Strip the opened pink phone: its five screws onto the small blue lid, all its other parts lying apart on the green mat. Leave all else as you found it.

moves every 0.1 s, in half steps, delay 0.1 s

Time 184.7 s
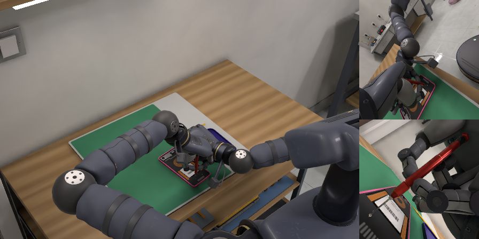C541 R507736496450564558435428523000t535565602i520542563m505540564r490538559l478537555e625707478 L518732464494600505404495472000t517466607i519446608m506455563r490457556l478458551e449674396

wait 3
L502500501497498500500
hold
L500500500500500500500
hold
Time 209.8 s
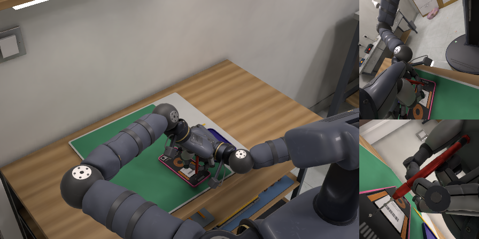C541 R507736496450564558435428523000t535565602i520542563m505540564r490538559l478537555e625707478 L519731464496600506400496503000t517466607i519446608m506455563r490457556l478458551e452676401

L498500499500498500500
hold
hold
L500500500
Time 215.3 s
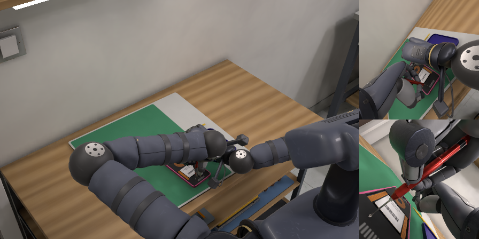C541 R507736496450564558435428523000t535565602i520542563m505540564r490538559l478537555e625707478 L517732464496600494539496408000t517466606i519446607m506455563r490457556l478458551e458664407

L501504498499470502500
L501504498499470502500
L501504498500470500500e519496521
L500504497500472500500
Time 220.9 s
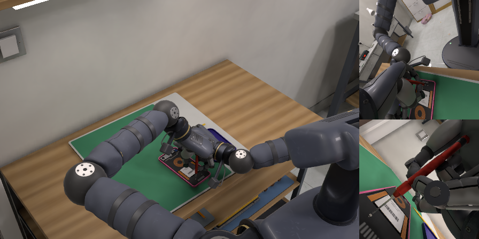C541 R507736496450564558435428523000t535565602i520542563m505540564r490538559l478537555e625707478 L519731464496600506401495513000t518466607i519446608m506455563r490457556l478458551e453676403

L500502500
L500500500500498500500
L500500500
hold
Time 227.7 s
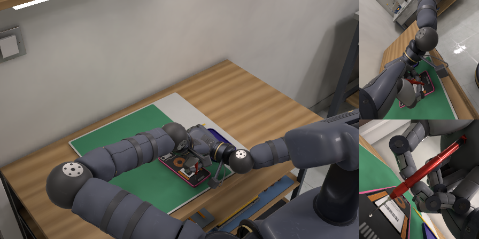C541 R507736496450564558435428523000t535565602i520542563m505540564r490538559l478537555e625707478 L517732464493600500434495425000t517466606i520446608m506455563r490457556l478458551e449664392

L499500502500478500500t500498499i500505498
L500500500500486500500
Lm501500501
Lt501497498
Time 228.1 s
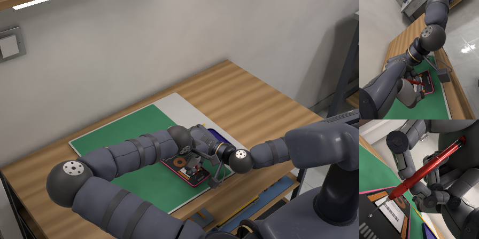C541 R507736496450564558435428523000t535565602i520542563m505540564r490538559l478537555e625707478 L517732464493600499446496416000t517466607i519447608m506455563r490457556l478458551e449664393

hold
hold
hold
L500498500
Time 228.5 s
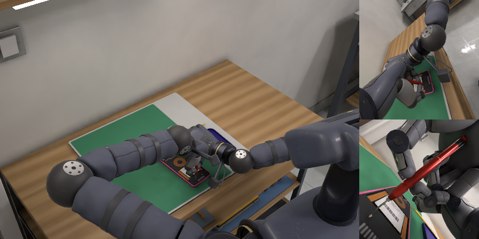C541 R507736496450564558435428523000t535565602i520542563m505540564r490538559l478537555e625707478 L517732464493600499446496416000t517466607i519447608m507455563r490457556l478458551e449663393

L500496500
L500494500
L500494500
hold
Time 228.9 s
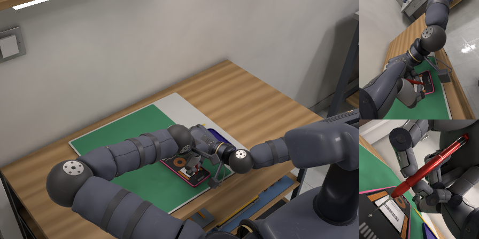C541 R507736496450564558435428523000t535565602i520542563m505540564r490538559l478537555e625707478 L517731464493600499446496416000t517466607i519446608m507455563r490457556l478458551e449663392

L500498500
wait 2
L502498501500512503500
L503498500500528503500e500494500
L503498500500548500500
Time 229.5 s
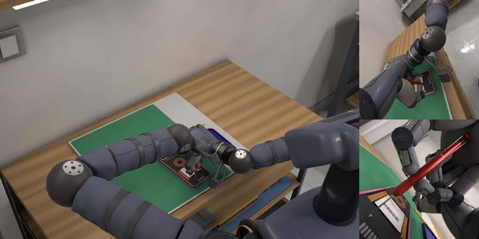C541 R507736496450564558435428523000t535565602i520542563m505540564r490538559l478537555e625707478 L517731464492600499443495418000t517466607i519446608m507455563r490457556l478458551e449663393

L503496500500566500500
L503496500500578500500e497554513
L504498501500584500500t500496497i501506496
L503500500500578500500t500495497
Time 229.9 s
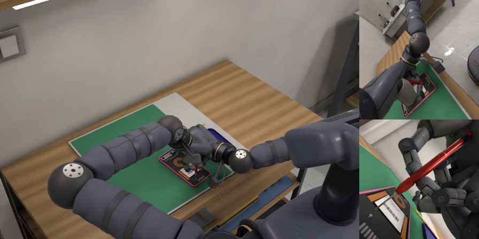C541 R507736496450564558435428523000t535565602i520542563m505540564r490538559l478537555e625707478 L518730465492600503413495452000t517466607i519446608m507455563r490457556l478458551e449668394

L503498500500568500500m500500499
L504500498500552500500
L503504500500536500500t500497498i501505497
hold
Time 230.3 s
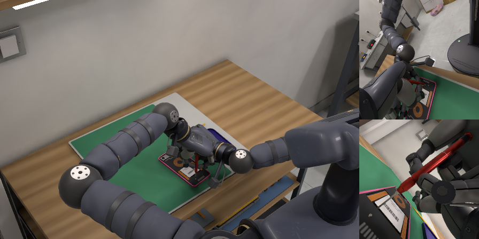C541 R507736496450564558435428523000t535565602i520542563m505540564r490538559l478537555e625707478 L519730465495600506400495500000t517466607i519447608m507455563r490457556l478458551e452675401

L500504500500500500500
L500502500500494500500
L498502499500494500500
L500502500502496501500
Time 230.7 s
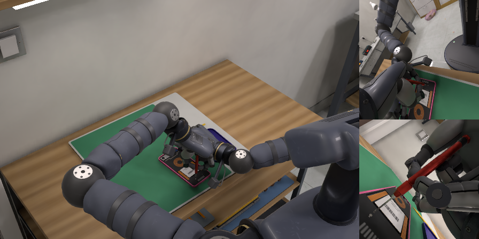C541 R507736496450564558435428523000t535565602i520542563m505540564r490538559l478537555e625707478 L519731465495600506400495505000t517466607i519447608m507455563r490457556l478458551e453676402

hold
L500500500500498500500
hold
L500500500500498500500
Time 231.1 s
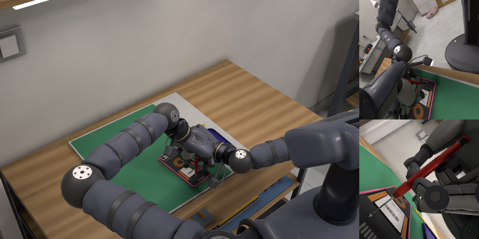C541 R507736496450564558435428523000t535565602i520542563m505540564r490538559l478537555e625707478 L519731465495600507400495503000t517466607i519447608m507455563r490457556l478458551e452676401

hold
hold
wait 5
L501502498
hold
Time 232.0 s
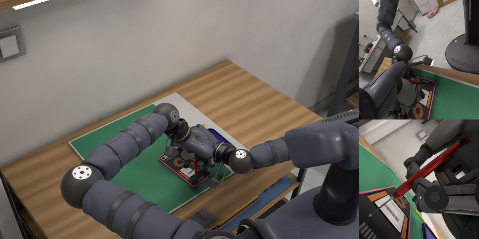C541 R507736496450564558435428523000t535565602i520542563m505540564r490538559l478537555e625707478 L519731465495600506400495502000t517466607i519447608m507455563r490457556l478458551e452676401

L500502500
hold
hold
hold
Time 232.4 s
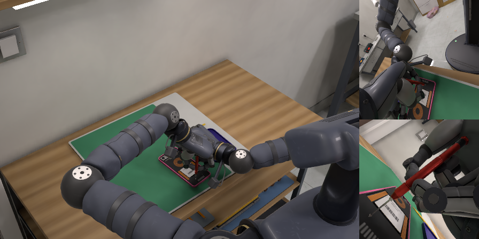C541 R507736496450564558435428523000t535565602i520542563m505540564r490538559l478537555e625707478 L519732465495600506400495502000t517466607i519447608m507455563r490457556l478458551e452677401

hold
L500498500
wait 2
L500500500
L500502500
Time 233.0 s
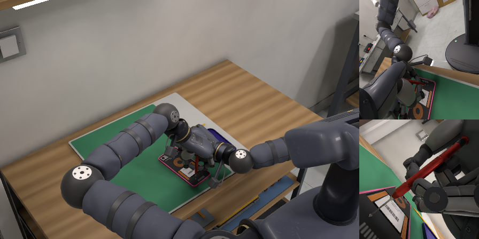C541 R507736496450564558435428523000t535565602i520542563m505540564r490538559l478537555e625707478 L519732465495600506400495502000t517466607i519447608m507455563r490457556l478458551e452677401

hold
hold
hold
hold
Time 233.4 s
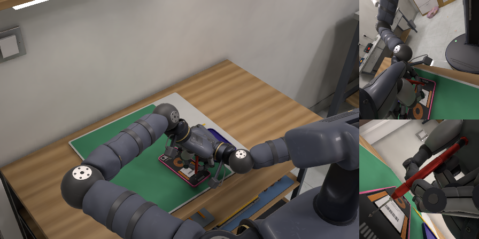C541 R507736496450564558435428523000t535565602i520542563m505540564r490538559l478537555e625707478 L519732465495600506400495502000t517466607i519447608m507455563r490457556l478458551e452677401

L500502500
hold
hold
hold
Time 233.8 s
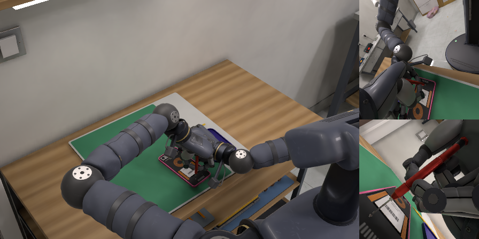C541 R507736496450564558435428523000t535565602i520542563m505540564r490538559l478537555e625707478 L519732465495600506400495502000t517466607i519447608m507455563r490457556l478458551e452677401

L500504500500494500500t501495497i501506497e497496495
L500504500500488500500e497494495
L498504499500486500500
L498504499500484500500
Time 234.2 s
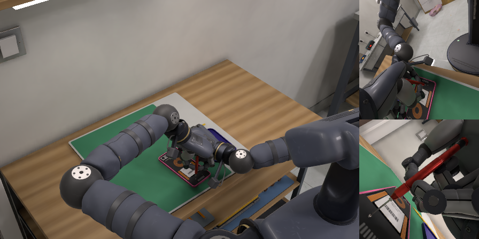C541 R507736496450564558435428523000t535565602i520542563m505540564r490538559l478537555e625707478 L519732465494600506400495497000t517466606i519447608m507455562r490457556l478458551e452676401

L498504499500482500500
L499504502500480500500
L498504499500478500500
L498504499500474500500e495484488
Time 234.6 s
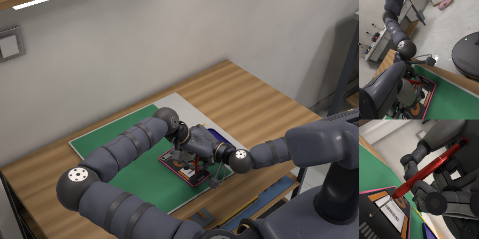C541 R507736496450564558435428523000t535565602i520542563m505540564r490538559l478537555e625707478 L518732465494600506402495483000t517466606i519447608m507455562r490457556l478458551e451675399

L498504499500474500500
L497504500500474500500
L497504500500472500500
L498504499500472500500
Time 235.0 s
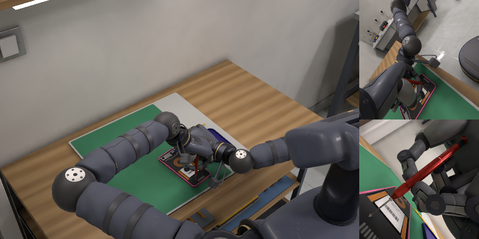C541 R507736496450564558435428523000t535565602i520542563m505540564r490538559l478537555e625707478 L518732465493600504407495464000t518466606i519447608m507455562r490457556l478458551e449672396

L498504499500474500500
L498504499500474500500
L498504499498474499500
L498504499500474500500
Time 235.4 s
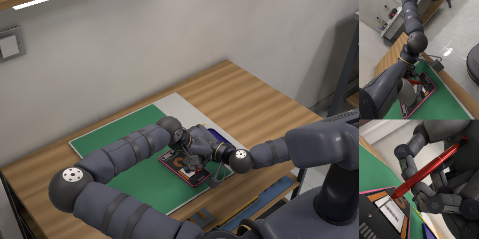C541 R507736496450564558435428523000t535565602i520542563m505540564r490538559l478537555e625707478 L518732465492600503416495446000t517466606i519447608m507455562r490457556l478458551e448670394

L498504499500480500500
L498504499500486500500
hold
hold
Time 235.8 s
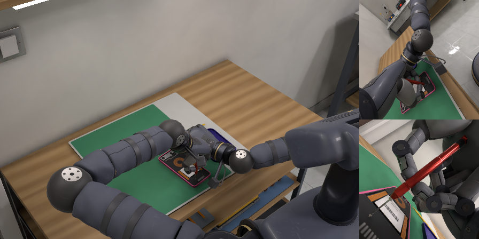C541 R507736496450564558435428523000t535565602i520542563m505540564r490538559l478537555e625707478 L517732465492600502423495436000t517466606i519447608m507455562r490457556l478458551e448668393

hold
L500500500e503492503
L500496500499496502500
L500494500500484500500t500496497i501505497
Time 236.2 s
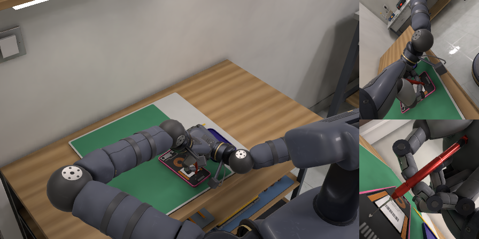C541 R507736496450564558435428523000t535565602i520542563m505540564r490538559l478537555e625707478 L517732465492600502424495435000t518466606i519447608m507455562r490457556l478458551e448668393

L498494499500470500500t500497498
L498496499500462500500m500500501
L498498499500460500500
L500498500500460500500
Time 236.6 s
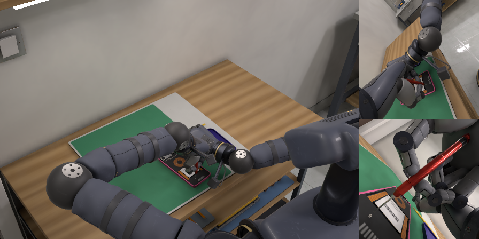C541 R507736496450564558435428523000t535565602i520542563m505540564r490538559l478537555e625707478 L517731465492600500440495420000t517466607i519446608m507455563r490457556l478458551e449665393

L500500500500462500500
L500500500500472500500
L500500500500484500500
L501500498500492500500
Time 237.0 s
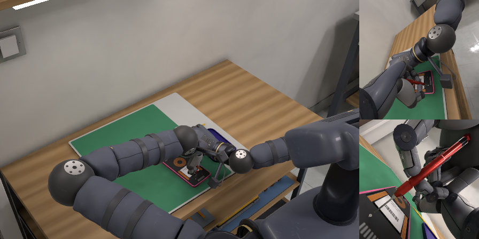C541 R507736496450564558435428523000t535565602i520542563m505540564r490538559l478537555e625707478 L517731465492600498461495408000t517466607i519446608m507455563r490457556l478458551e449664394

L501502498e503494503
L500502500
hold
hold
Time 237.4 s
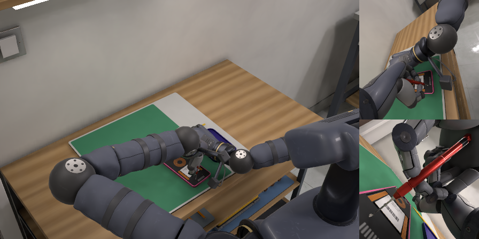C541 R507736496450564558435428523000t535565602i520542563m505540564r490538559l478537555e625707478 L517731465492600497463495407000t517466607i519446608m507455563r490457556l478458551e450664394

L498502499
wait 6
L500500500
hold
hold
L499500502
hold
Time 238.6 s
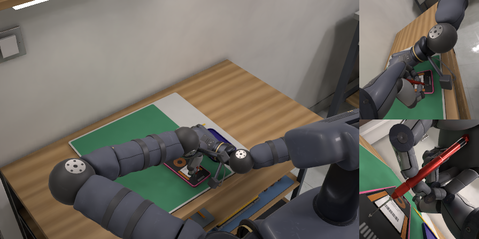C541 R507736496450564558435428523000t535565602i520542563m505540564r490538559l478537555e625707478 L517732464492600498463495407000t517466607i519446608m507455563r490457556l478458551e450664394

hold
hold
hold
hold
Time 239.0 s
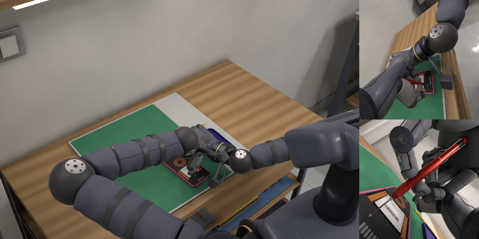C541 R507736496450564558435428523000t535565602i520542563m505540564r490538559l478537555e625707478 L517732465492600497463495407000t517466607i519446608m507455563r490457556l478458551e450664394

hold
hold
hold
hold
